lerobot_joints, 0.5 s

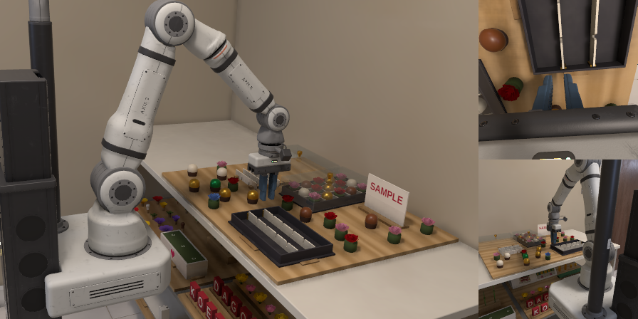R joints 3 12 123 -1 45 -93, 471 -27 858, 0 -1 -100, -100 0 0, 16. Torso joints 362. Base. Camera -265 -1177 1404, 46 83 -31, 88 -47 6
{"j1.pos": 3.3, "j2.pos": 12.2, "j3.pos": 122.6, "j4.pos": -1.0, "j5.pos": 44.9, "j6.pos": -92.5, "grip.pos": 14, "t1.pos": 362.1, "forward.pos": 0.0, "left.pos": 0.0, "turn_left.pos": 0.0}

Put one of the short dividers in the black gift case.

{"j1.pos": -12.1, "j2.pos": 17.2, "j3.pos": 114.0, "j4.pos": -0.5, "j5.pos": 48.6, "j6.pos": -77.5, "grip.pos": 14, "t1.pos": 362.1, "forward.pos": 0.0, "left.pos": 0.0, "turn_left.pos": 0.0}
